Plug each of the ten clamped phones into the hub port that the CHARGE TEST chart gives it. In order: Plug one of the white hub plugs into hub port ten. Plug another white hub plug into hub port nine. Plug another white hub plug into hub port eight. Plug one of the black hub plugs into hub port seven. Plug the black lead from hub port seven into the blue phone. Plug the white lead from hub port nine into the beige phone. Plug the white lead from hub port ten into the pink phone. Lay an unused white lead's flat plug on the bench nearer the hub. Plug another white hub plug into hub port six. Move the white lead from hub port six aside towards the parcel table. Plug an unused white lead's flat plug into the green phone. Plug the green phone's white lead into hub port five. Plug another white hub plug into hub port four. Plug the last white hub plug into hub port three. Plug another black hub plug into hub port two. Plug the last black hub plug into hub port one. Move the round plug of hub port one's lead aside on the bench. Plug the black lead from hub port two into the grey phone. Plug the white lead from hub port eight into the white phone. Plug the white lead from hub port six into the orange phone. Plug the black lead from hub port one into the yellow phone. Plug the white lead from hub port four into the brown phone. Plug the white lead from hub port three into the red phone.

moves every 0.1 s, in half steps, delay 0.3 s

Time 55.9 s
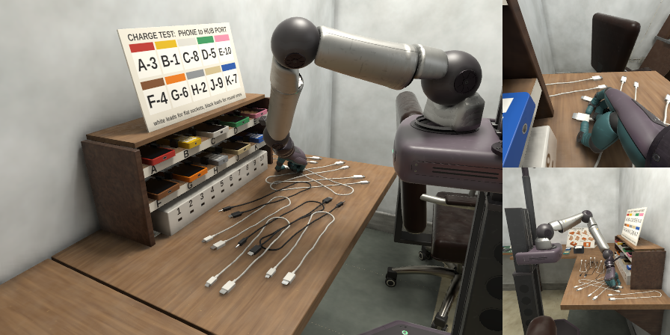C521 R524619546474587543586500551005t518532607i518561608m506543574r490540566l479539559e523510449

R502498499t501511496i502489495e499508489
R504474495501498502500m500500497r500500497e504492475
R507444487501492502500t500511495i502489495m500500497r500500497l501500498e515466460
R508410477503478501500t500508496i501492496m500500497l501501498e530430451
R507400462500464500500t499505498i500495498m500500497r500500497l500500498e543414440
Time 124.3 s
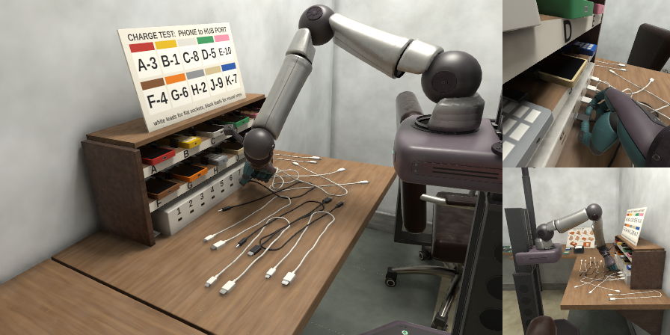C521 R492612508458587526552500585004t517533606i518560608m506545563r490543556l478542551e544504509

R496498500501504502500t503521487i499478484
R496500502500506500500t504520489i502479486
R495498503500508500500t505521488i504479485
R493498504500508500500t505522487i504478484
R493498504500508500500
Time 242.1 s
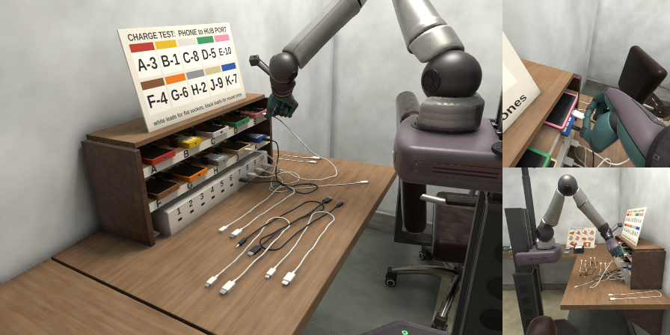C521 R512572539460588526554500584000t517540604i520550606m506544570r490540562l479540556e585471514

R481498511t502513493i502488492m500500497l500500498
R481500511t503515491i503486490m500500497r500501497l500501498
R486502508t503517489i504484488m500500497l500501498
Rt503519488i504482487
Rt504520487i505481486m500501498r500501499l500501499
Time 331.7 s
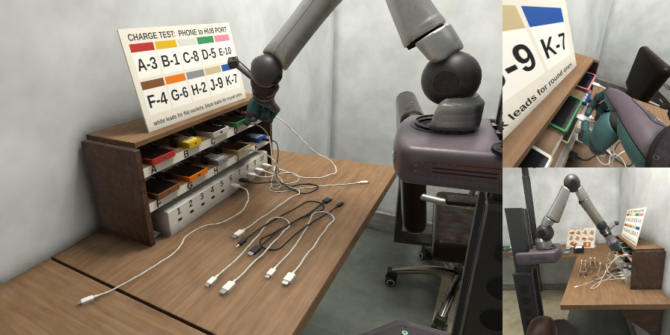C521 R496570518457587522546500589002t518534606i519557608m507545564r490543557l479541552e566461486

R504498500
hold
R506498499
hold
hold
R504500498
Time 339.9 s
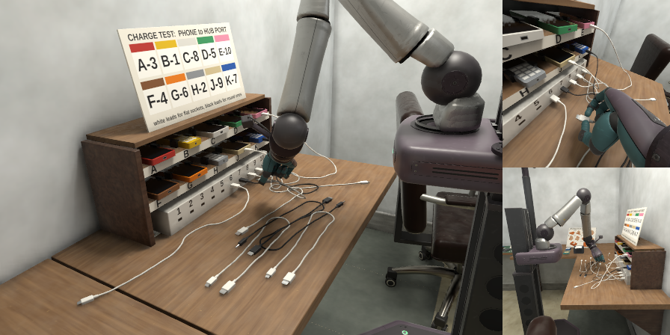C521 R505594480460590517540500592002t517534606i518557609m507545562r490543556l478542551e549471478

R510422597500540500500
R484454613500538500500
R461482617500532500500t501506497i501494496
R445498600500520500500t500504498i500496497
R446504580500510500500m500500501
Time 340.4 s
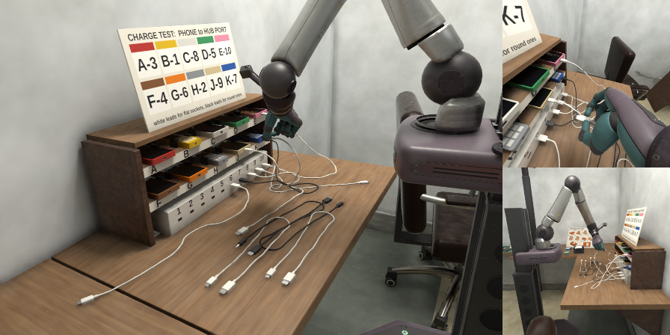C521 R510571496467590529566500575002t517534606i519557609m507545562r490543556l478542551e564461481

R459502550t501505498i501495497
R476500527t501506497i501493497
R488500511t501504498i501496498
R494500506
Rr500499500
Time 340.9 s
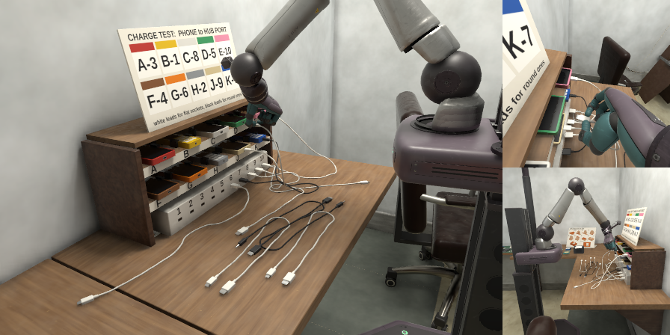C521 R499571514471590532575500566002t517534606i519557608m507545563r490543556l478542551e559467487

Rm500500501
hold
hold
R502496504500488500500
R500492509500474500500
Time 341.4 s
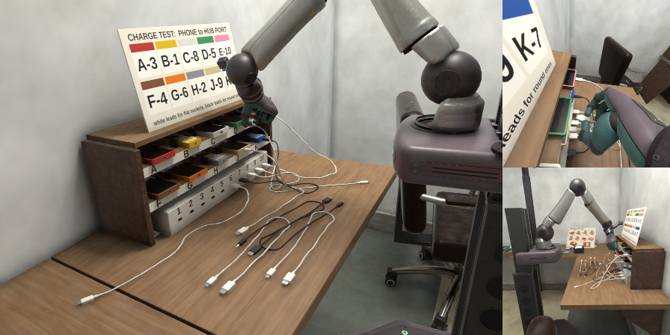C521 R498571515471590532575500567002t517534606i519557609m507545564r490542556l478542551e558467488

R502492512500466500500
R501494511500464500500
R499498510500476500500
R497498506
R496498505
R496498505
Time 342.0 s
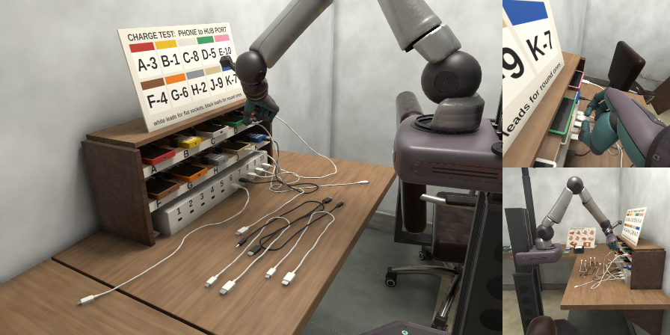C521 R497570517465590526559500581002t517534606i519557609m507545564r490542556l478542551e564464488

hold
hold
hold
hold
R501500502
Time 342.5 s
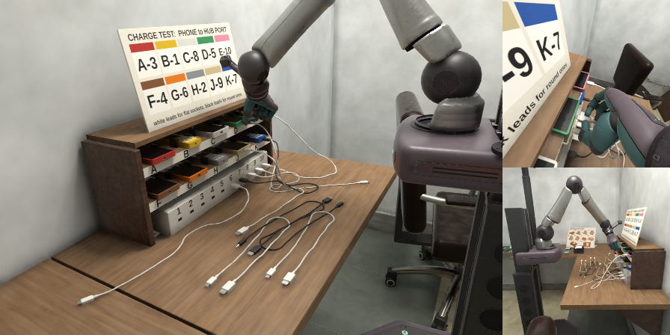C521 R496570517465590525558500581002t517534606i519557609m507545564r490542556l478542551e563464488

R499500503
hold
R499498503
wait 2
R529500477500498500500
R554502452
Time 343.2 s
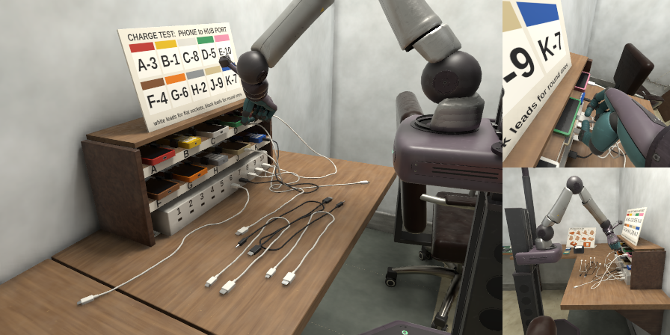C521 R495570518465590525558500581002t517534606i519557608m507545564r490542556l478542551e563464488

R571508425501492502500
R568514411501486502500
R556526403500480500500t500505498i500495497r499500501l501500501
R544538401500478500500i501494497r499501500l501500500
R526556406500476500500t500507497i501493496m500500499
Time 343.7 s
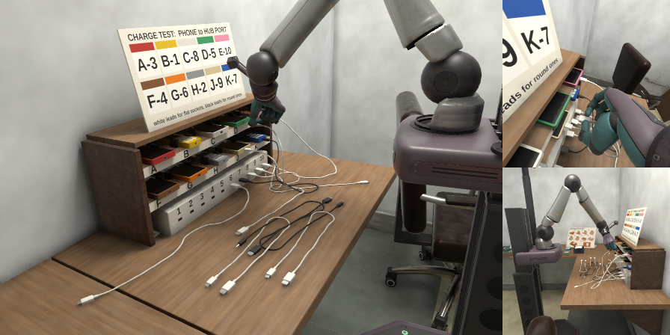C521 R505571507463590524554500584002t517534606i519557608m507545564r490542556l478542551e567460483

R509572416500476500500t500506498i501494497r500501499l500500499e435538494
R494588430500476500500t501505498i501495497e418558499
R481596444499476503500e409572500
R476602456499478503500m500500501r500499501l500500501
R472606465499482503500
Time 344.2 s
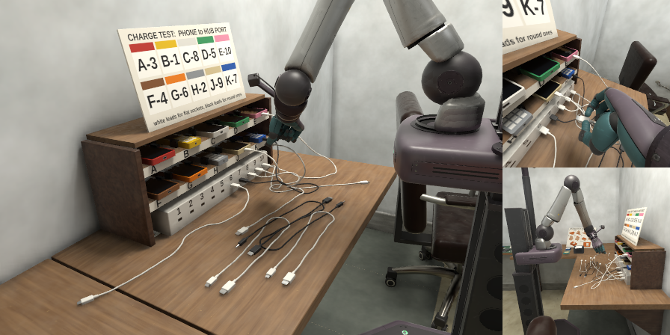C521 R509584487459590518539499592002t517534607i518557608m507545563r490543556l478542551e558465480

R475608475500488500500t501506497i501494497
R478608485t501507496i501493496m500500499r500501499l501500500
R485592494t501508496
R491570500t501509496i502492496l500500499
R496540502t501510495i502491495
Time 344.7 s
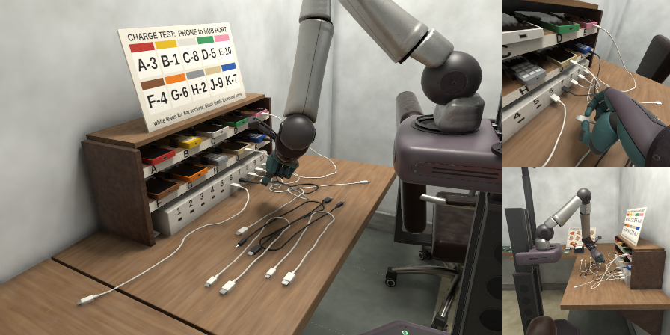C521 R503608479457589513527500596002t517534607i519557608m507545564r490542557l478542552e538484478

R499518503t501508496i501492496
Rt500505497i499495497r500500499
Rl501500500
Rm500500501r500500501
Rt500504498i501496498l501500501
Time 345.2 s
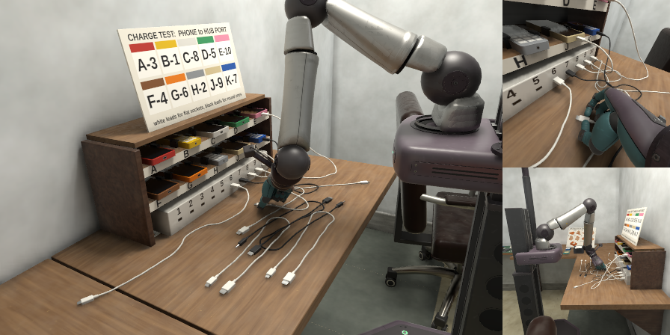C521 R502618479457589513527500596002t517534607i518557609m507545563r490543556l478542551e532493478

R502502499m500500502r500499502l501499502
R502506499498500501500t500503498i500497498m500499502r500499502
R503510501m500499503r500499502l500499502
R501508502t500503499r500499502
Rm500500502l500500502
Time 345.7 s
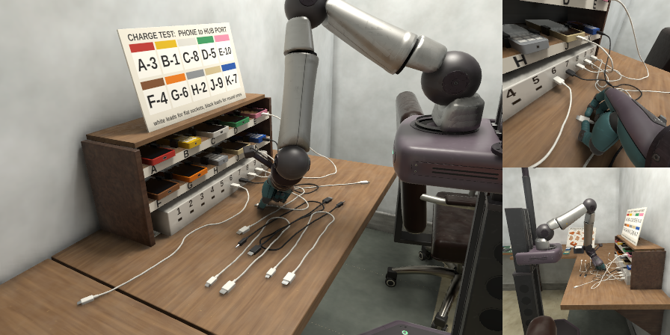C521 R502618479457589512527500596002t517534606i519557609m507545564r490543558l479541552e532493478

R501506502
hold
hold
hold
R503502501t500506498i501494498
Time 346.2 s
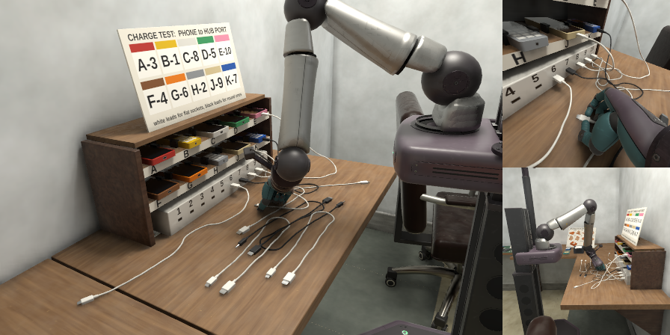C521 R501619479456589512527500596001t518534606i519557608m507544567r490541560l478540555e532494478

Rt501509496i502491496m500500499r500501499l501500499
Rm500500497r500501498l500501498
Rr500501497
Rt500510496m500500497l500501498
Rm500501498r499501498l500500498
hold
R501496502
R504468500500502500500
R507432501500506500500
R513402502501512502500t500506497i500493496r500500499
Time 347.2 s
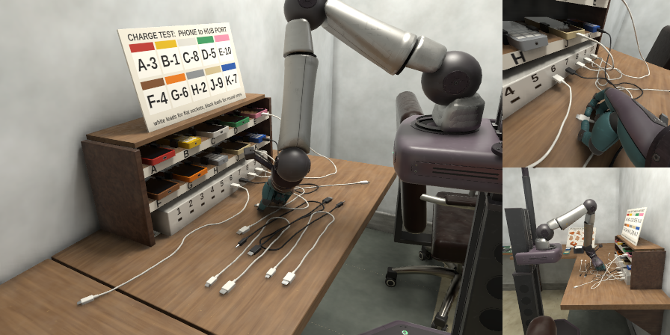C521 R502619479457589512527500596002t518534606i519557608m507545563r489543556l478541551e532494478

R516388505500520500500t500504498i500495497
R521384509500526500500t501505497i501494496
R524384514502530499500t501506497i502493496e573422508
R529388523502532499500t501507497
R529392532500534500500t501508496i501492495
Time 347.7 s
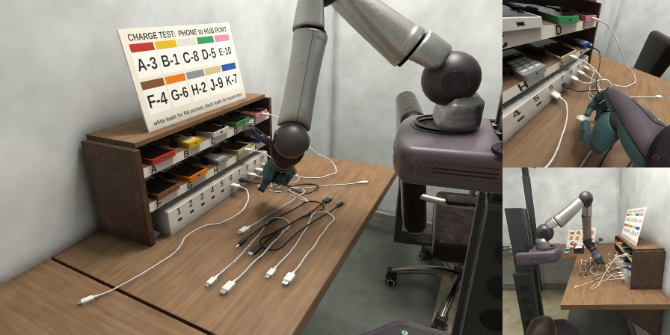C521 R504597480458589518539500592002t517534606i519557609m507545563r490543556l478541551e543478478

R529398545500534500500t501509496i501491495
R524406560500534500500t501509495
R510426577499534498500
R493448592499532498500
R474474603500528500500t501508496i501492495
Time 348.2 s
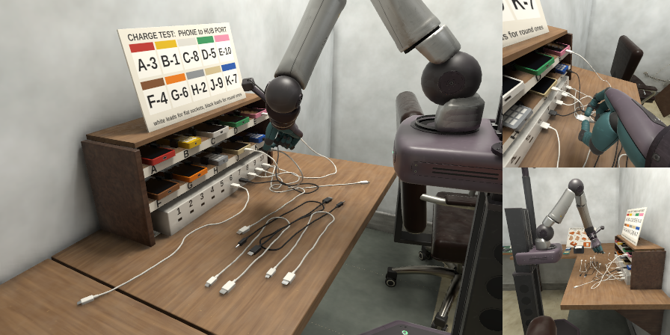C521 R510574490464589528561500579001t517535606i519557609m507545563r490543556l478541551e560463480

R458490603500524500500t500505498i500494497m500500499l500501500
R447500591t500504498i500495497m499500500
R446504573m500500501r500500501l501500501
R460502547t501505498i501494497m500500501
R475500525t501506497i501493496l501500500
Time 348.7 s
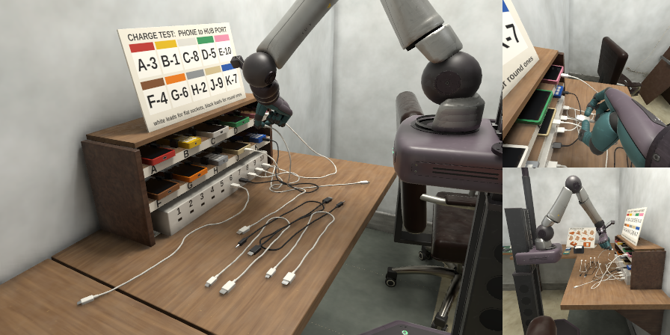C521 R502570511470590533575500567002t517534606i518557609m506545563r490543556l477542551e562464486

R488498511t501505498i501495497
hold
R498498501l500500501
hold
hold
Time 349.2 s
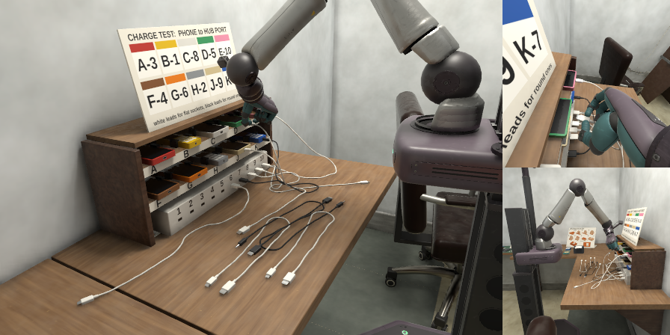C521 R497570515470590533575500567002t517534606i518557609m506545564r490543557l478542551e559468489

hold
R503500505500488500500
R502498508500476500500
R504498511500466500500
R503498510500464500500
R500498509500474500500
R498498505
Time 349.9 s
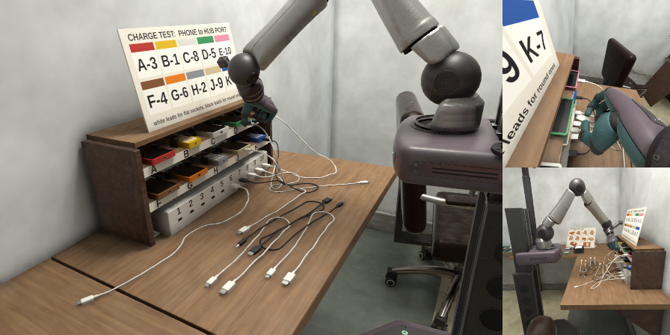C521 R497570516468589531568500573002t517534606i519557609m506545564r490543557l478542552e561466489

R496498505
R497498504
R499500503501500502500
hold
hold
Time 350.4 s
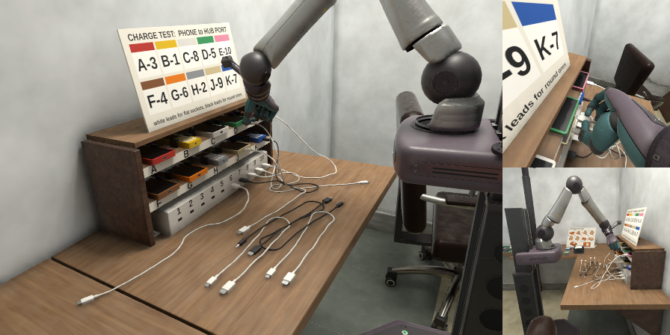C521 R496570517464590526557500582002t517534606i519557609m506545564r490543557l478542552e564464489

hold
R503498501t501507497i501493496m500500501r500499501l501499500
Rt501511495i502490494
R501498502500502500500t501511494m500500499r500500499l501500499
R499498503i502489493m500500499
R495498503500504500500l500501499
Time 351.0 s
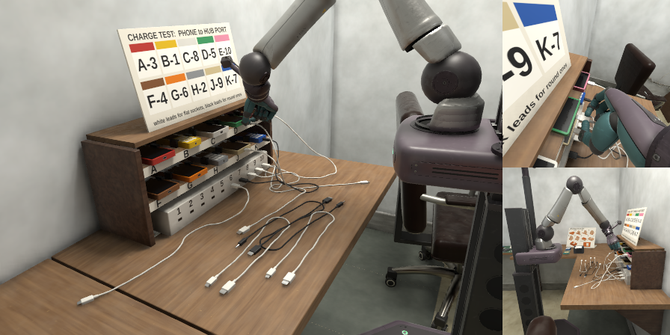C521 R496570518463589526557500582002t517534606i518557609m506545564r490542557l478541552e564464489

R495498503500506500500
R495498503500506500500
R493498504500506500500t502513493i503487492
Rt503516491i503485490
Rt504518490i504483489
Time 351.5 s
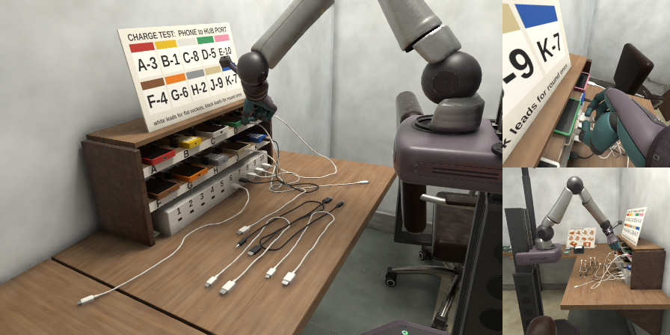C521 R495570518464589527560500580001t516534606i518557609m506545563r490543556l478542551e562465489

Rt504519488i504481487
Rt505521487i504479485
Rt505522486i505479484
Rm500500499r500501499
hold
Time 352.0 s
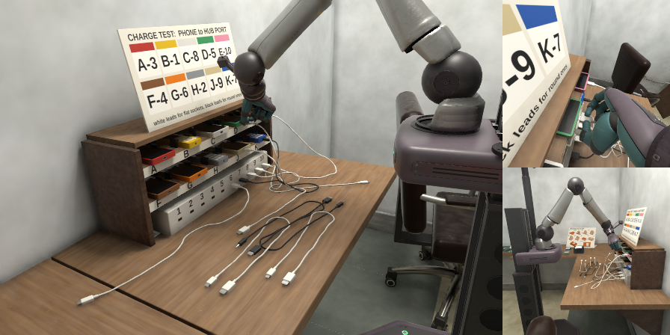C521 R495570518465589528561499579001t515535606i519557609m506545563r490543556l478542551e562466489

R496498502500502500500
R495498503500504500500
R493498504
R491498505499504503500
hold
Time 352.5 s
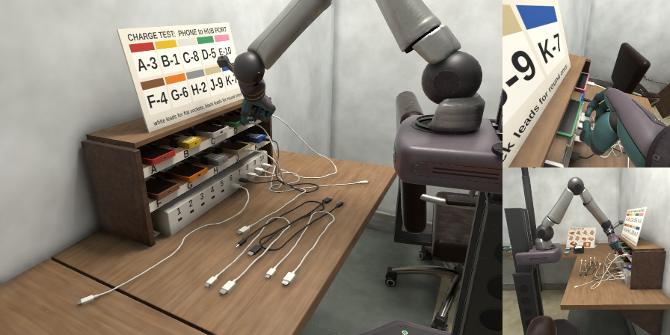C521 R494570518466590528562499578001t515535606i518557609m506545562r490543556l478542551e561466489

hold
R496498505500500500500
hold
hold
R493498504500502500500
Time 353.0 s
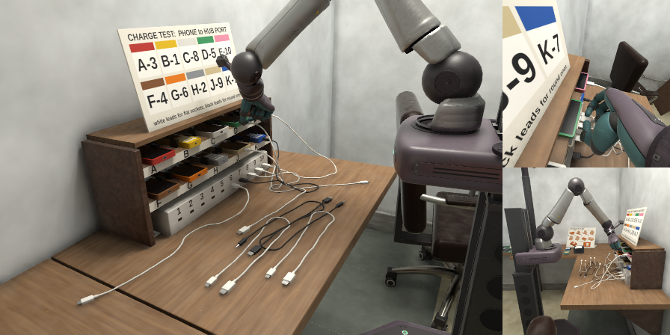C521 R494570518466589529564500577001t515535606i518558609m506545562r490543556l478542551e561467489

R489498506500504500500
R488498507
R489500508
Rt508522486
hold
hold
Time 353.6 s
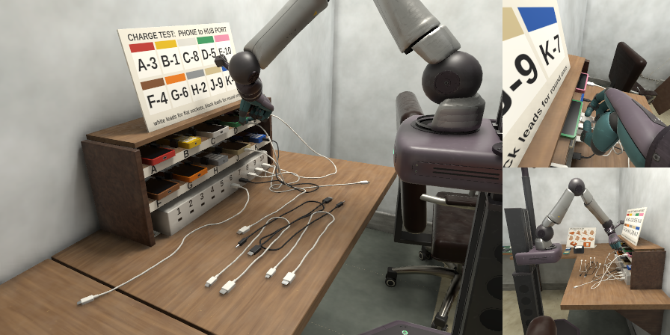C521 R493570519467590529565499576001t513535606i518558609m506545562r490543556l478542551e560467490

R496500502t507517490i504483489
R498500501t502506497i501494497
R500500500t500499500i500501500
R505500497501500502500t499496501i499503500
R524504489502500504500t499494501i499505500
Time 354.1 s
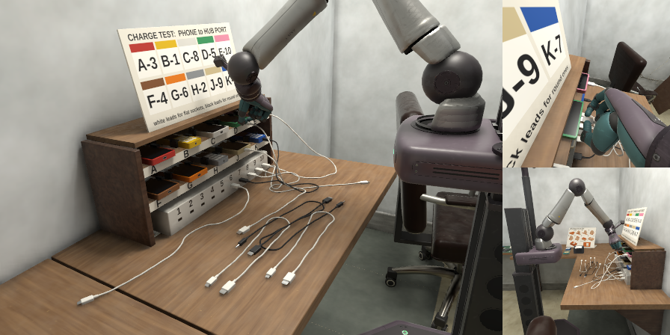C521 R493570519467590530565499576001t514535606i518558609m506545562r490543556l478542551e560467490

R540508481503500505500t500496500i499506500m500500502r500499501l500499501
R538508482t503499499i500503499m500499506r500499502l500500503
R522504490t503501500m500499508r500498506l500499504
Rt503501500m500499508r500499504l501497504
Rm500500506r500498506l501498505
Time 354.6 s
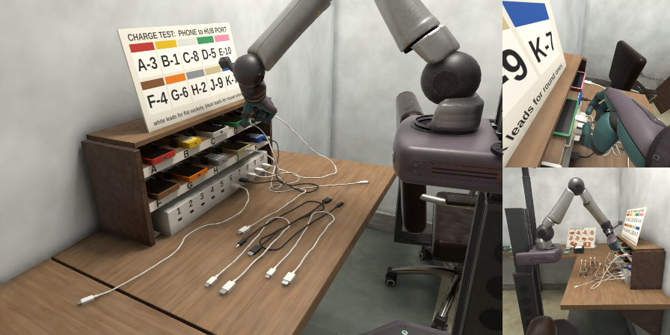C521 R497571517464588531565500576008t514530606i518563609m506544564r490543557l478541552e562465488

Rt501500500r500499505l500500503
Rt501500500l500500503
R502504499m500500501
R500508500t500505500i500495500r500500501l501499502
hold
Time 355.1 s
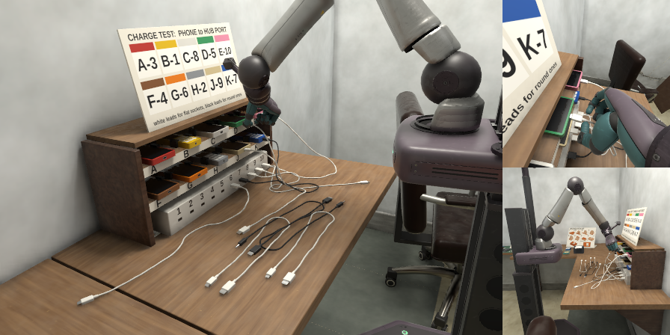C521 R498571516464588531565500576007t517531606i518563608m506544573r490540565l478540558e562465488

Rt500504500i500495500
Ri501495500
Ri501495500
Rt500501500i501495500
Rt500502500i500495499
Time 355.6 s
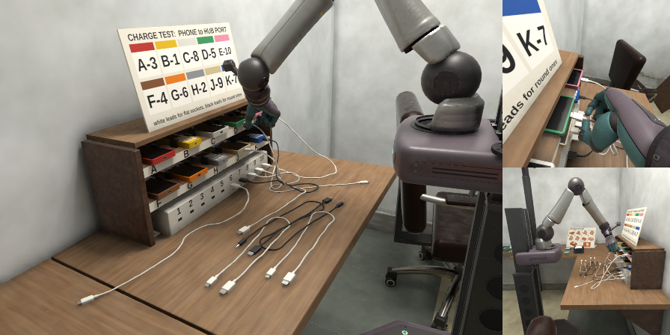C521 R498572516464588531565500576000t517536606i518558608m507543574r490540566l479539560e561466488

Rt500503500i500495499
Rt500503500i501495499
R503494501t500504500
R501488502t500505499i501496498
R497488506t500506499i500499499
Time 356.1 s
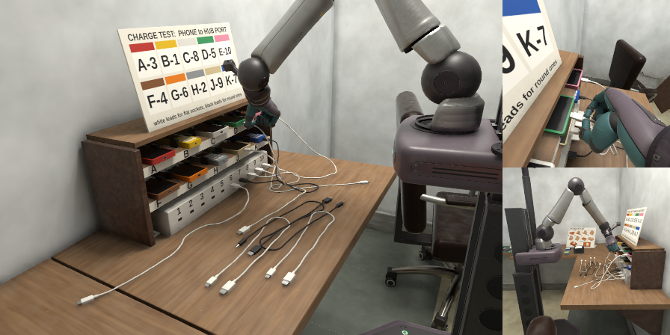C521 R498572516464588531565500576000t517537607i519552609m507543574r490540566l479539560e561466488

R490492510t501508495i501492494m500500499r500500499l500500499
R486498512t502515490i503485489m500500497r500500497l501500497
R482500512t504520484i505478482
R482502510i503481485m500500497r500500497
R486502508t505519486i504481485m500500497r500500497l501500497
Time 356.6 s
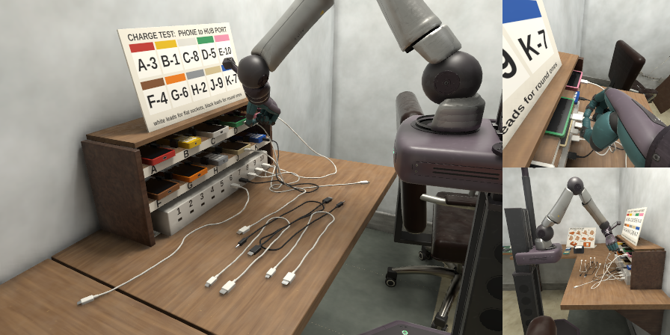C521 R498571517465588531565500576000t517542605i521550607m507544573r490540565l479539559e561466488

Rm500500497
Rm500500497r500500497
Rm500500497r500500497l500500498
Rm500500497l500500498
Rm500500497r500501497l500501498
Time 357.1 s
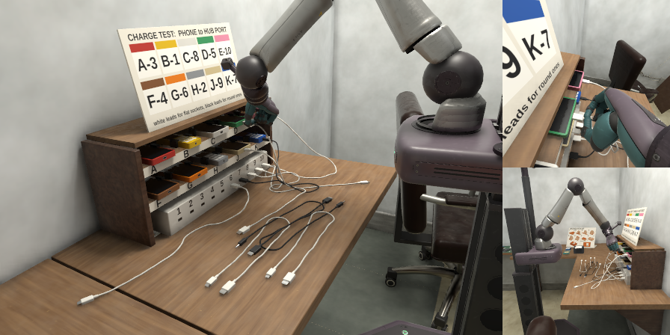C521 R497571517465588531565500576000t516542605i520550607m507544568r490540561l480539555e561466489

Rm500500497
Rm500501498l500501499
Rm500501498r499501499l500501499
hold
Rr500501499l500501499
Rr500502499l500501499
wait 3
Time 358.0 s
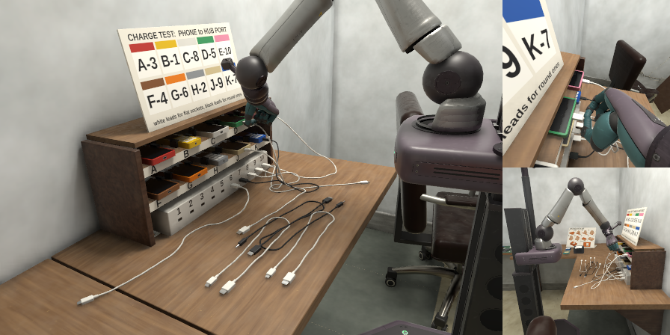C521 R497571517464588531565500576000t516542605i520550607m507545562r490543556l478542551e560466489

hold
hold
hold
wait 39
R499500503
hold
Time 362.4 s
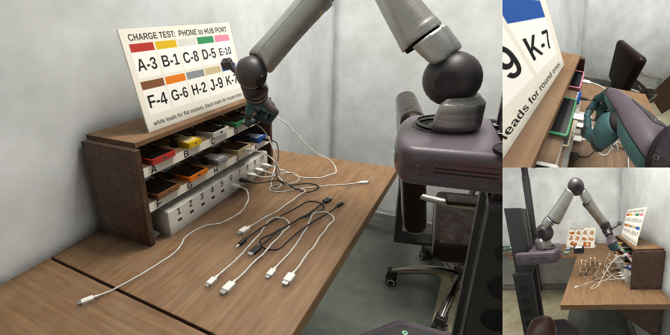C521 R497571517464588531565500576000t516542605i520550607m507545562r490543556l478542551e561466489

hold
hold
R503500501
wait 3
R503498501
hold
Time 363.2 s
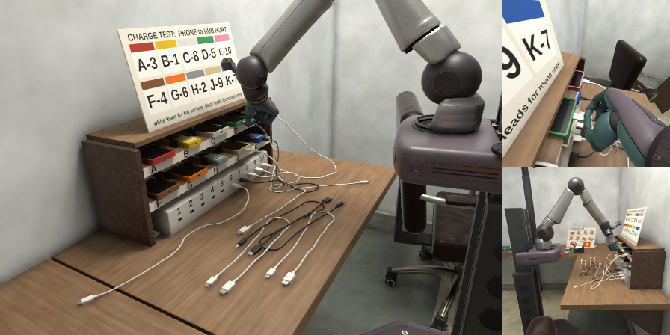C521 R497571517464588531565500576000t516542605i520550607m507545562r490543556l478542551e561466488

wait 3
Rt505517489i504484488m500500501r500500501l500500501
Rt503507495i501495495m500499505r500500503l500500503
Rt502495500i499507500m499501508r500498508l501498507
Rt502492501i499510501m500499509r500498508l501498505
Rt502492502i498511502r500498506l500499503
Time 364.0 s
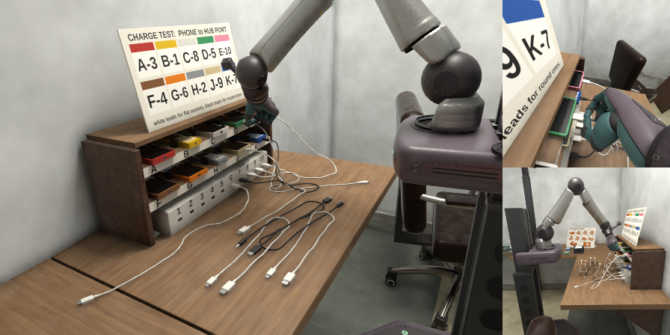C521 R497571517464588531565500576000t516541605i519550607m507544565r490543558l478541552e561466488

Rt502492502m500500502r500499503l500500502
Ri500502500m500500502
Rt502496501r500500501
R504494498l500500501
R506486494t502496501i500502500
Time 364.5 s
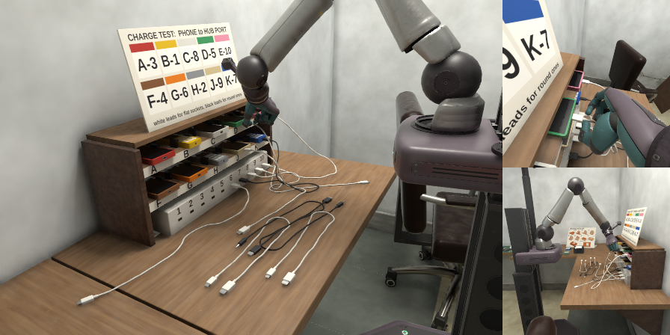C521 R497571517464588531565500576005t517533606i518562608m506544572r490540566l478540558e561466488

R517472481501496502500t502492501i499504500
R530456463501490502500t500497500
R536454432501474502500t499500500l501499501
R531462403500458500500
R518484383500444500500
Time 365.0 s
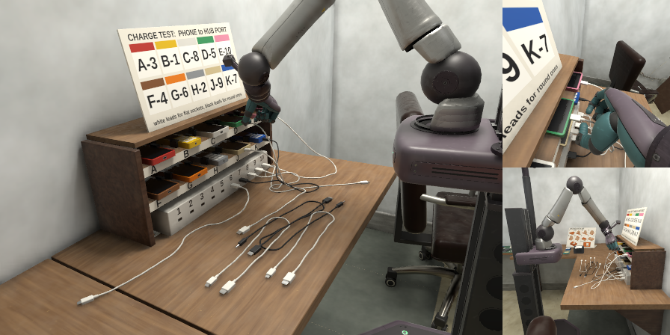C521 R499567514463588530563500577013t519526607i518565608m507544574r490540566l478540559e565462486

R502504378500436500500
R493524383500432500500
R492536388500428500500
R491546396500428500500
R492556402499426503500
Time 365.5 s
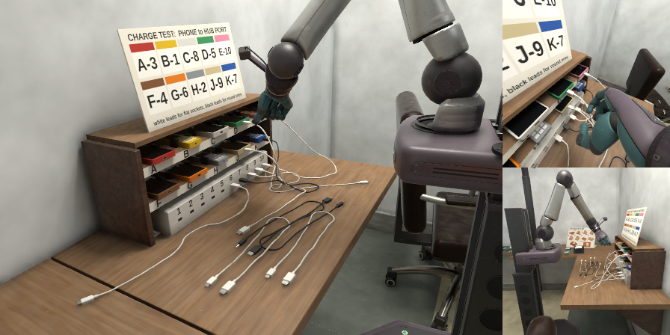C521 R501564490454588514528500596011t518528607i517565608m507544574r490540566l479539560e574455477

R491568409499426503500
R492580418498426501500e438542532
R491594430498428501500e420562550
R490604440498430501500e410584565
R491614450496434502500
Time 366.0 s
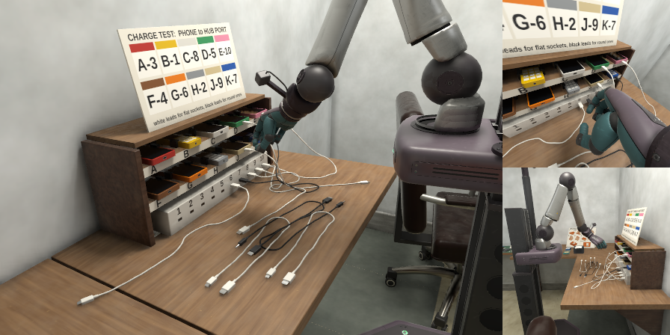C521 R499578467453587487472499596011t518528607i517565608m507544574r490540566l479539560e566459478

R490618460496440502500
R490612474496454502500
R492598481499472503500
R495568491
R498536496501496502500
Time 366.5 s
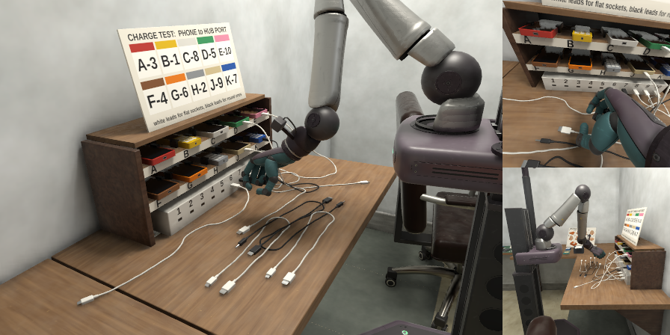C521 R497602455465587465431501572011t518528607i517565608m507544574r490540566l479539560e547480492

hold
hold
R501500502
hold
R492510493498498501500
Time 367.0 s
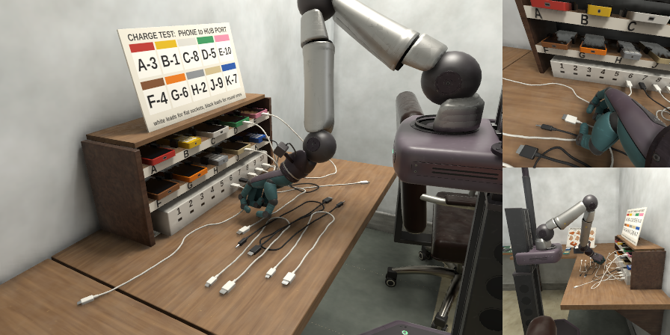C521 R496611454466587464427500568011t518528607i517565608m507544574r490540566l479539560e541490495

R479524477498494501500
R472534470500492500500
R477534474500494500500
R486524487
R493514499
R492504507
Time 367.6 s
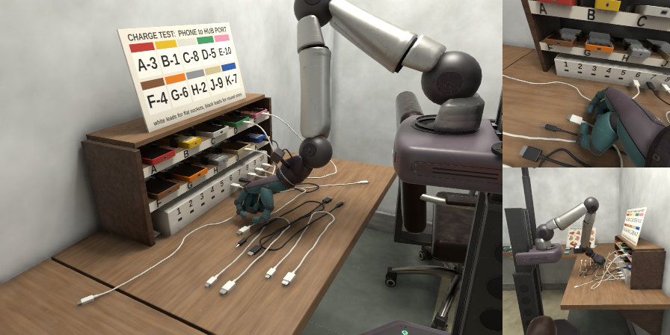C521 R492615450467587462424500565011t518528607i517565608m507544574r490540566l479539560e537495493

R491502512
R492502511
R495506507
hold
hold
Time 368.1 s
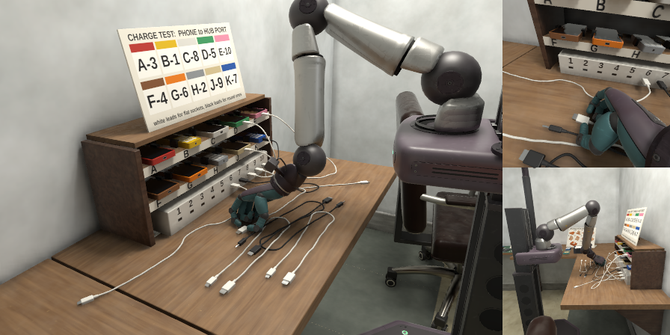C521 R489618450468587462424500565011t518528607i517565608m507544574r490540566l479539560e536497493

Rt499505500i500495500
hold
hold
Ri500495500
Rt499498500i500499500
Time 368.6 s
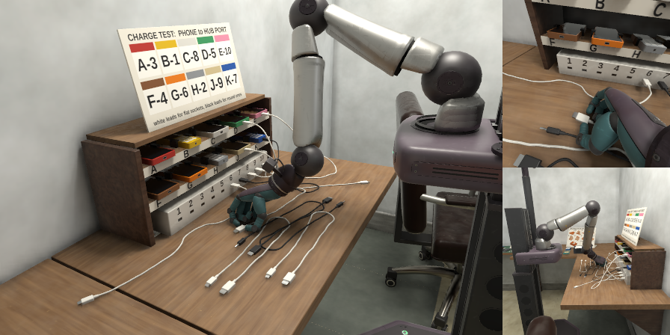C521 R489619450467586462424500565007t518531607i518562608m507544574r490540566l479539560e536498493

Rt500503498i501495498m500500499r500500498l500500499
Rt501509496i502491496m500500497r500500497l500500497
Rt500511495i502490495l501500497
Ri502490495m500500497r500500497
Rt500511495m500500497r500500497l501501497
